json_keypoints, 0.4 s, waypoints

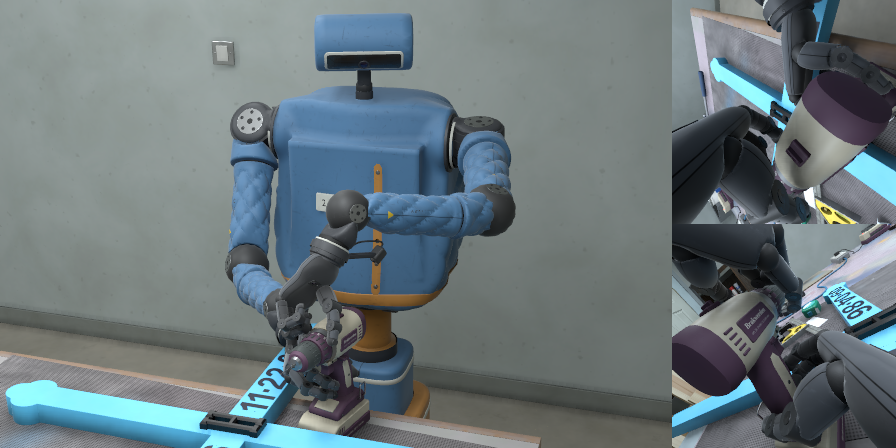R 631 138 85, 23 92 -31, 97 -24 0, 45, tips 17 15 124, 26 77 125, 6 75 124, -13 41 58. L 700 115 180, 71 32 -63, 3 88 47, 41, tips 17 -7 123, 27 -86 125, 6 -44 75, -13 -40 67. Camera 1920 587 858, -89 -31 -34, -32 95 -2
{"right": {"points": [604.0, 27.5, 122.2, 599.7, 146.1, 85.1, 662.8, 130.5, 85.0], "thumb": [16.8, 14.6, 123.6], "index": [26.3, 77.3, 124.8], "middle": [5.6, 74.9, 124.3], "ring": [-13.4, 41.4, 58.1]}, "left": {"points": [615.5, 77.2, 256.2, 701.3, 142.2, 194.8, 699.7, 88.1, 165.9], "thumb": [17.1, -6.9, 123.1], "index": [27.1, -85.6, 125.0], "middle": [5.6, -43.9, 75.1], "ring": [-13.1, -40.4, 66.7]}}

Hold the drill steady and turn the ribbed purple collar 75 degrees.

{"right": {"points": [603.2, 27.5, 123.4, 606.3, 144.0, 85.5, 655.0, 131.9, 85.3], "thumb": [18.9, 43.8, 116.8], "index": [25.4, 60.1, 120.8], "middle": [5.6, 59.7, 120.1], "ring": [-13.4, 42.3, 56.2]}, "left": {"points": [614.3, 77.0, 256.6, 699.8, 134.2, 191.1, 698.7, 95.8, 170.6], "thumb": [17.1, -19.8, 123.1], "index": [26.0, -73.0, 125.0], "middle": [5.6, -43.9, 74.8], "ring": [-13.1, -39.7, 66.7]}}
